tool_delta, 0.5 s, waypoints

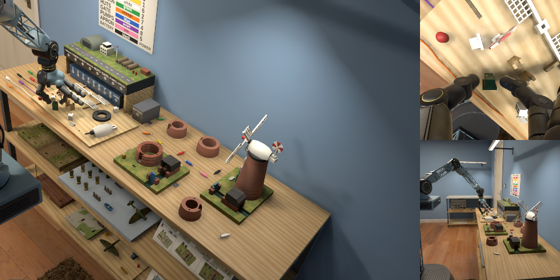R -553 1046 1578, 6 99 12, 99 -7 12, 34, tips 0 -30 176, 30 124 157, 0 27 178, -30 123 159. Base. Camera 1106, 11 58 80, 98 -18 0

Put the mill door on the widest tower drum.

R500500502500500500486t500509500i500501499m500492500r500502498
